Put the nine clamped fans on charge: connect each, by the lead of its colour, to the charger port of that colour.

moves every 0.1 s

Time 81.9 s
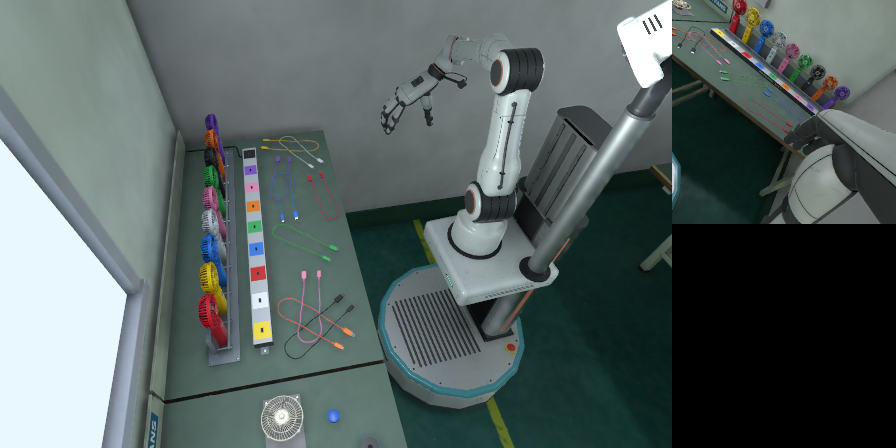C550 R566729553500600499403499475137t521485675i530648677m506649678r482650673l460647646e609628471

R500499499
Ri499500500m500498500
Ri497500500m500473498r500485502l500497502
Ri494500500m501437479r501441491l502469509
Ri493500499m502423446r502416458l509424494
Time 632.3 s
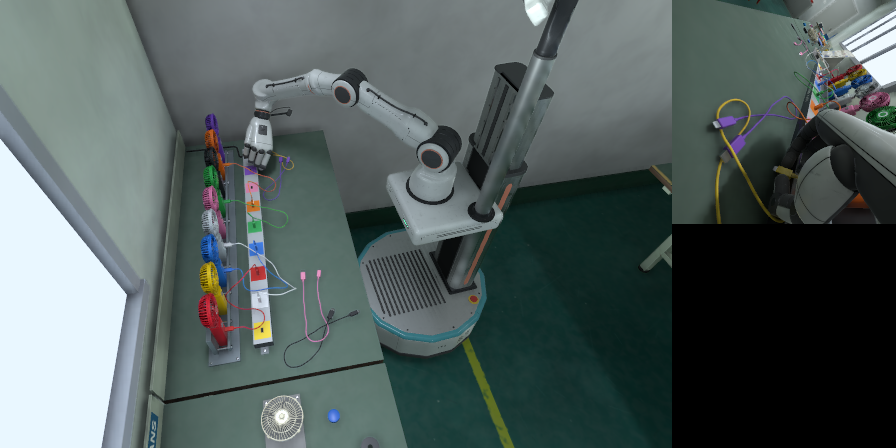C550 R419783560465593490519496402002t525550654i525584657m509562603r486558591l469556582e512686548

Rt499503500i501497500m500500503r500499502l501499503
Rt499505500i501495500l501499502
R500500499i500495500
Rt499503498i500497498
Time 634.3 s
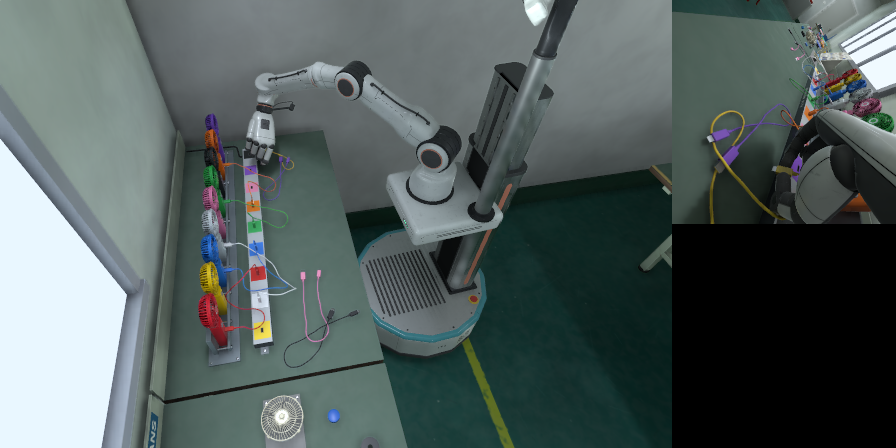C550 R422777560464593490519496402000t525554653i527581656m509564589r486560580l469559572e516677547

R519474496496504504500t500506498i500493497
R520474497495506506500
R520475498493507507500t501508497i502492496
R520477498491508509500t501507497i501492496
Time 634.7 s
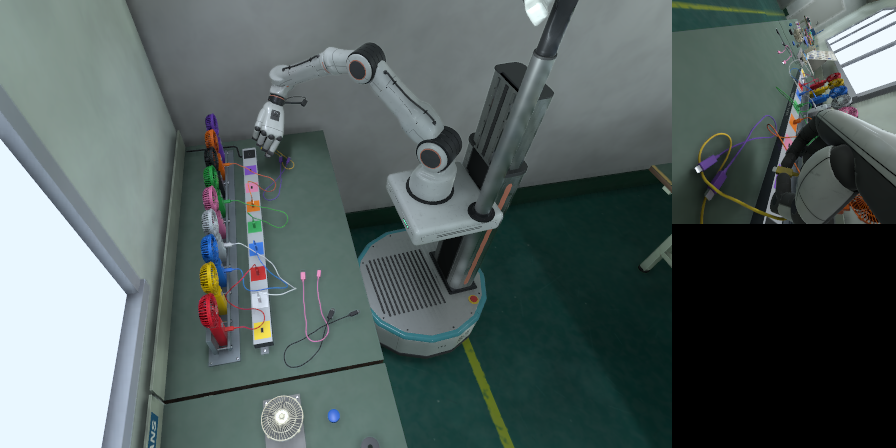C550 R430764559455588487510490401000t524553654i526582657m509564589r486561579l468560572e526662546

R522479499490510510500t501508497
R523480501490511511500t502510496i502490495
R523482503490511511500t501511495i502488494
R524484504490511511500t502512494i503487493
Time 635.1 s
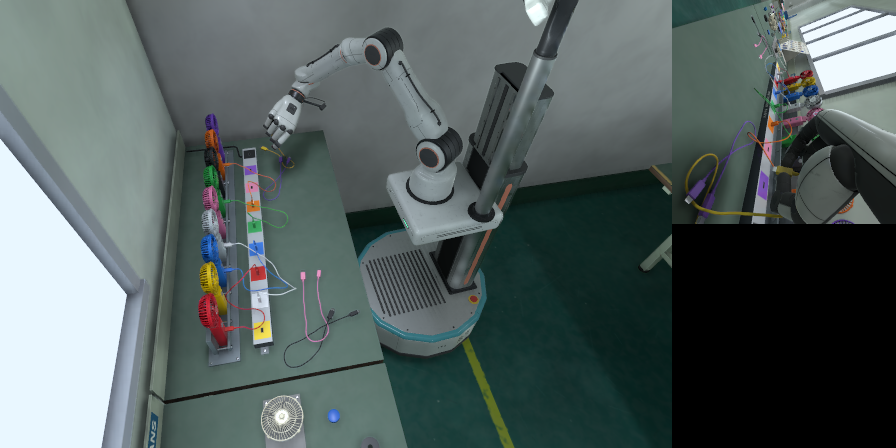C550 R437756559441579484498479402000t524554654i526582657m509564589r486561579l468560572e538651546

R524486506490510511500t502514494i503486492
R524487508490510511500
R522487511490510511500
R520486513490511512500t502513494
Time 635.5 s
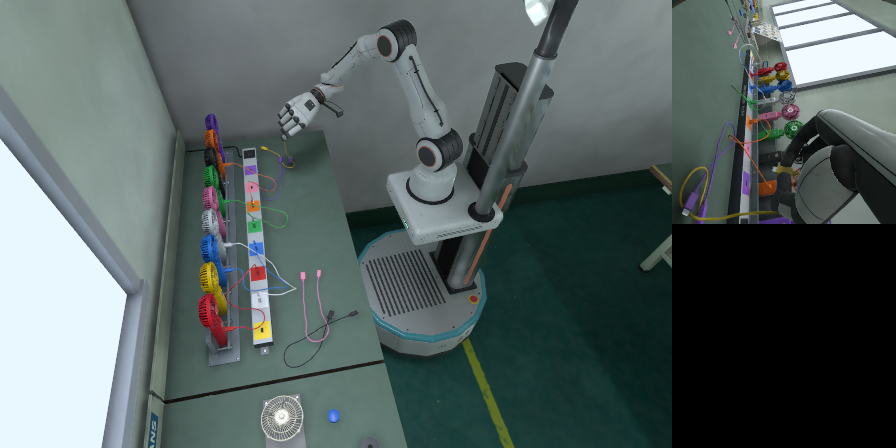C550 R448748563424563485485461409000t524555653i527582657m509564589r486561579l468560572e547646548

R517486517490511512500
R514486519491510512500
R511486521491510512500
R508485520490511511500
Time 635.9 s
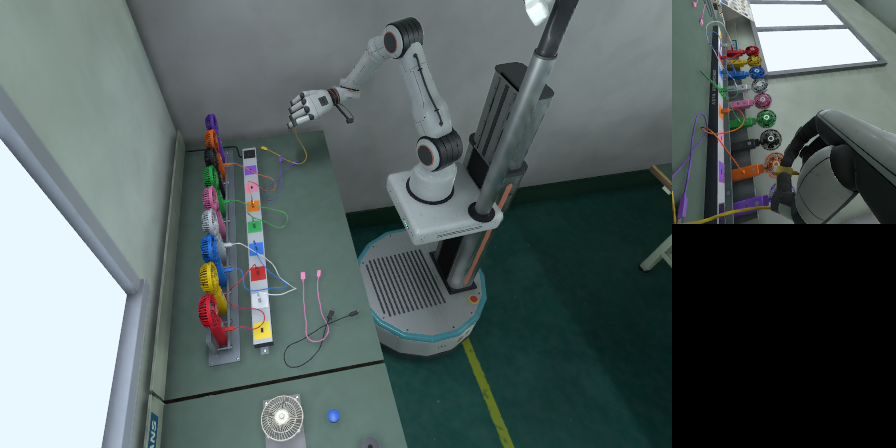C550 R454741572412547491479445419000t524555653i527582657m509564589r486561579l468560572e552647552

R507484520490511511500
R506483518491511512500
R506481517490511512500
R505479515490511512500
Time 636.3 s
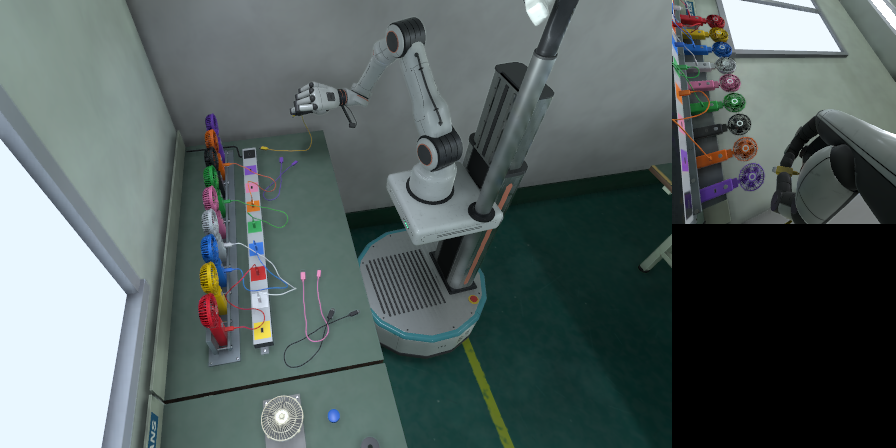C550 R456732582405531502476430433000t524555653i527582657m509564589r486561579l468560572e554648555

R504477512491511513500
R504476509491511513500
R503474505491511512500
R502473503491511512500
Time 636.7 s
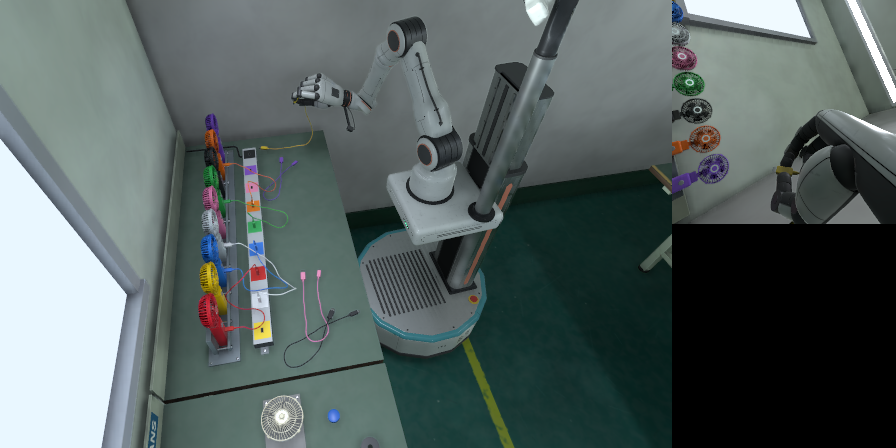C550 R458721587402516515478417448000t524555653i527582657m509564589r486561579l468560572e555647554

R501473500491511513500
R501473498490511513500
R500473496490511513500
R500473494491510513500
